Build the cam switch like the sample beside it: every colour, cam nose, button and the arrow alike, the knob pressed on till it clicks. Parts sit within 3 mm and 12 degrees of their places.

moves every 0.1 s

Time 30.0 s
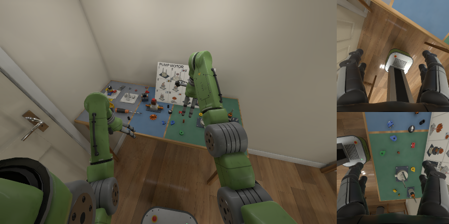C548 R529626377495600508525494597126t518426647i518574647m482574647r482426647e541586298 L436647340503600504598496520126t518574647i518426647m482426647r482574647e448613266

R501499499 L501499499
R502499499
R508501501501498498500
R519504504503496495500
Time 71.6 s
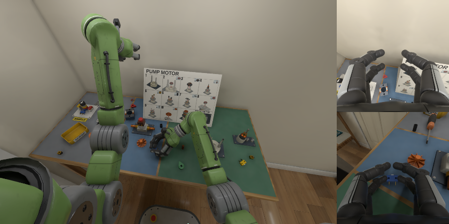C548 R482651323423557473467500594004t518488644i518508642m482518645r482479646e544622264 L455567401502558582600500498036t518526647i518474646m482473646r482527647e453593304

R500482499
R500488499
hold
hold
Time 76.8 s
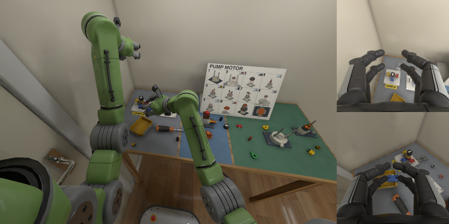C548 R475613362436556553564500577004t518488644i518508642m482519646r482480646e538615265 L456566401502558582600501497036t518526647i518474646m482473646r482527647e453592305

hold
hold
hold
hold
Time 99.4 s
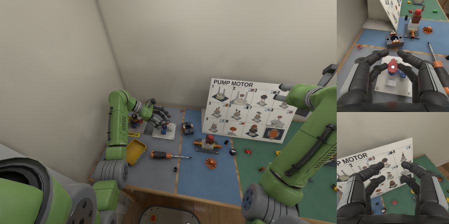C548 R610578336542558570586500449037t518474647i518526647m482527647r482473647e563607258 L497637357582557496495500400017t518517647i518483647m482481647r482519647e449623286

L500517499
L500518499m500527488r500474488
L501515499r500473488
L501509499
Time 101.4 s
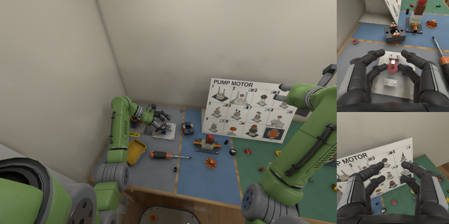C548 R610578336542558570586500449037t518474647i518526647m482527647r482473647e563607258 L497644357582557496495500400034t518525647i518475647m482481644r482519644e449626284

Lm500508498r500492498
Lm500507498r500493498
Lm500506499r500494499
Lm500505499r500495499
Lm500504500r500496500
Lr500497500
Lm500503500
Lm500502500r500498500
Lm500501500r500499500
Lm500499500r500500499
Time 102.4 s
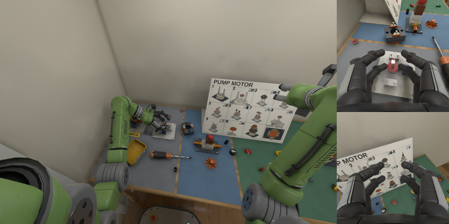C548 R610578336542558570586500449037t518474647i518526647m482527647r482473647e563607258 L497644357582557496495500400034t518525647i518475647m482480646r482521646e449626284

Lr500501500
Lm500498500r500501500
Lr500502501
Lm500497501r500503501
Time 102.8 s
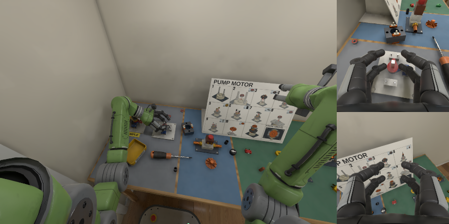C548 R610578336542558570586500449037t518474647i518526647m482527647r482473647e563607258 L497644357582557496495500400034t518525647i518475647m482478646r482522646e449626284

hold
Lr500502500
hold
Lm500499500r500501500
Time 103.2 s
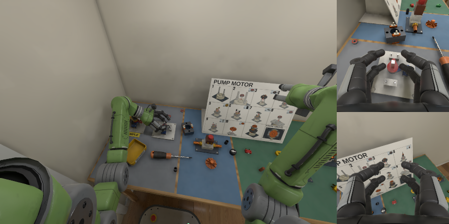C548 R610578336542558570586500449037t518474647i518526647m482527647r482473647e563607258 L497644357582557496495500400034t518525647i518475647m482476647r482524646e449626284

hold
hold
L500490499
L500480499
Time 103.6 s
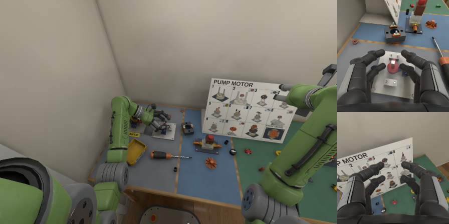C548 R610578336542558570586500449037t518474647i518526647m482527647r482473647e563607258 L497643357582557496495500400034t518525647i518475647m482475647r482525647e449626284

L500470499
L502465500500498500500t500502500i500498500m500497500r500503500
L509465503500492500500t500503500i500497500r500504500
L517470506500487500500t500503500m500497500
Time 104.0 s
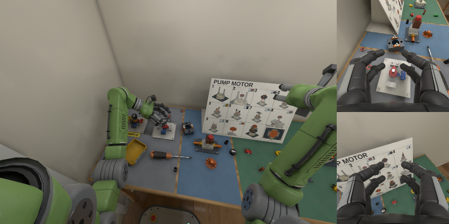C548 R610578336542558570586500449037t518474647i518526647m482527647r482473647e563607258 L498629358582558501501500400037t518527647i518473647m482473647r482527647e450621285

L524477508500484501500
L528482510500483501500
Re500500500 L530486511500483501500e513507498
L531486512500483501500
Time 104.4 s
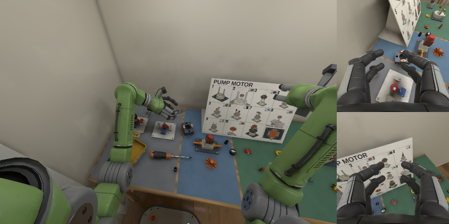C548 R610578336542558570586500449037t518474647i518526647m482527647r482473647e563607258 L510621363578559520525500403041t518528647i518472647m482472647r482528647e455622284

L533486512500483501500
L533486512500483501500
L530487511501484500500
L526489510501485500500
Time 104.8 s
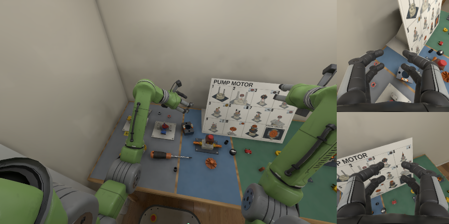C548 R610578336542558570586500449037t518474647i518526647m482527647r482473647e563607258 L524615369570560538548500412041t518528647i518472647m482472647r482529647e462621284

L521491508500488500500
L516492506500491500500
L509496503500495500500
hold
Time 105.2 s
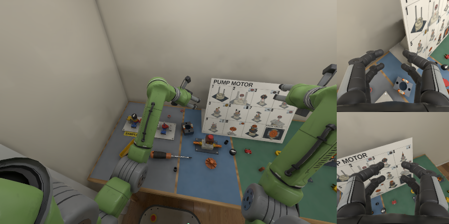C548 R610578336542558570586500449037t518474647i518526647m482527647r482473647e563607258 L531612372564561547559499420041t518528647i518472647m482472647r482529647e466620286

hold
hold
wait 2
L498500499
hold
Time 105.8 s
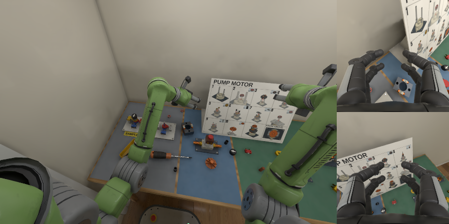C548 R610578336542558570586500449037t518474647i518526647m482527647r482473647e563607258 L531612372564561547559500420041t518528647i518472647m482472647r482529647e466620285

hold
hold
B498498500
B493491500
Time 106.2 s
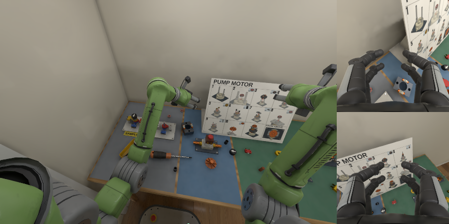C548 R610578336542558570586500449037t518474647i518526647m482527647r482473647e563607258 L531612372564561547559499420041t518528647i518472647m482472647r482529647e466620285

B486481500
B479471500
B473462499
B468456499
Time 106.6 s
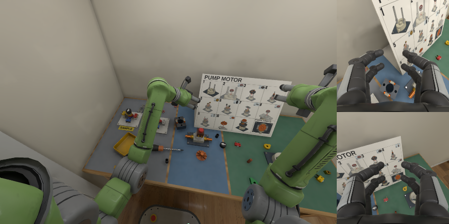C548 R611578336542558570586500449037t518474647i518526647m482527647r482473647e562607259 L531612371564560547559499420041t518528647i518472647m482472647r482529647e465620286

B464452499
B462449500
B462449500
B464451499
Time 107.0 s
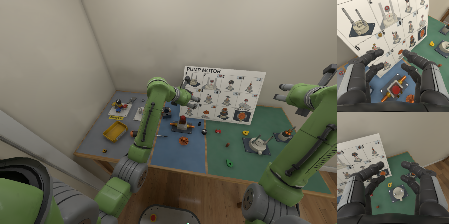C548 R610578336542558570586500449037t518474647i518526647m482527647r482473647e561607261 L531612372564561547559500420041t518528647i518472647m482472647r482529647e464620288

B467455499
B471460499
B476467500
B482476500
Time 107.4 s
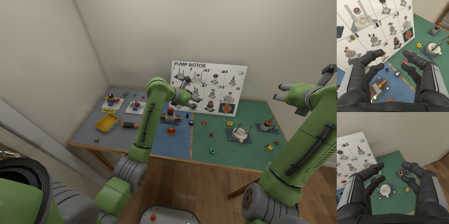C548 R610578337541558570586501449037t518474647i518526647m482527647r482473647e561607260 L530612372564561547560500420041t518528647i518472647m482472647r482529647e464620288

L497500501500500500500 B490486500
hold
hold
hold
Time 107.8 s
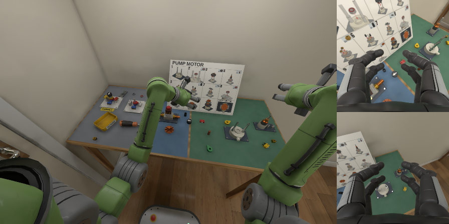C548 R610578337542558570586500449037t518474647i518526647m482527647r482473647e563607258 L531612372564561547560500420041t518528647i518472647m482472647r482529647e466620285

hold
hold
hold
hold
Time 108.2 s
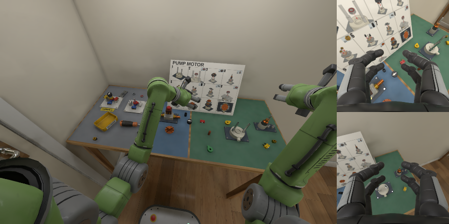C548 R610578336542558570586500449037t518474647i518526647m482527647r482473647e563607258 L531612372564561547559500420041t518528647i518472647m482472647r482529647e466620286

hold
hold
hold
L503504498500497500500
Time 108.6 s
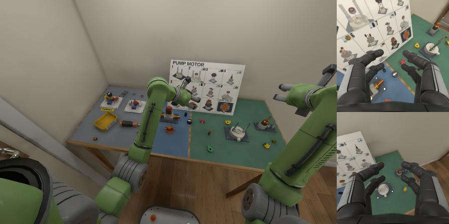C548 R610578336542558570586500449037t518474647i518526647m482527647r482473647e563607258 L531612372564561548560500420041t518528647i518472647m482472647r482529647e467620285

L509509498500493500500
L513514498500489501500
L516517499499486501500
L519520499499484500500
